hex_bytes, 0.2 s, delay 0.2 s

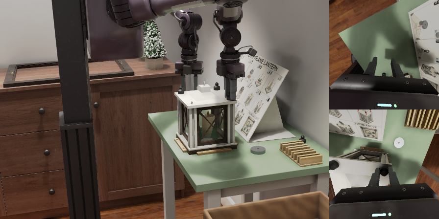R 212 484 1615, 1 100 0, 43 0 -90, 23. L 84 549 1935, 0 100 0, 97 0 -26, 38. Base. Camera 682, -1 31 95, 100 4 0

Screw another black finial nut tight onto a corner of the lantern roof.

7FA7FC80181E80AD17E1F800800800800800800A7D800800800
